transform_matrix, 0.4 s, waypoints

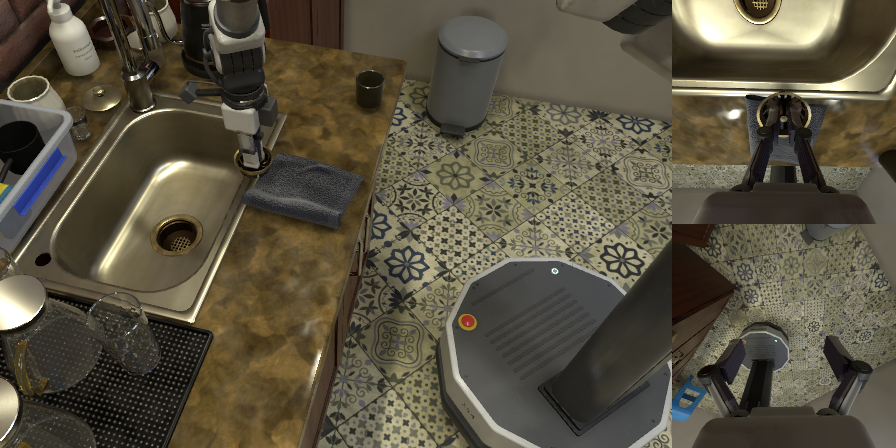R 680 -247 999, 0 0 -100, 0 -100 0, 96. L 422 570 869, 1 0 -100, 70 -72 0, 10. Camera -227 796 1569, 51 -31 -80, -51 -86 1
right matrix: 1.000 0.000 -0.003 0.680 0.000 -1.000 -0.002 -0.247 -0.003 0.002 -1.000 0.999; gripper: 0.096
left matrix: 0.715 0.699 0.006 0.422 0.699 -0.715 0.004 0.570 0.006 0.001 -1.000 0.869; gripper: 0.010

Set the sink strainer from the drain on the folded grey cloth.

right matrix: 1.000 0.000 -0.001 0.679 0.000 -1.000 -0.001 -0.247 -0.001 0.001 -1.000 0.999
left matrix: 0.705 0.709 -0.001 0.396 0.709 -0.705 -0.003 0.521 -0.003 0.001 -1.000 0.861; gripper: 0.000
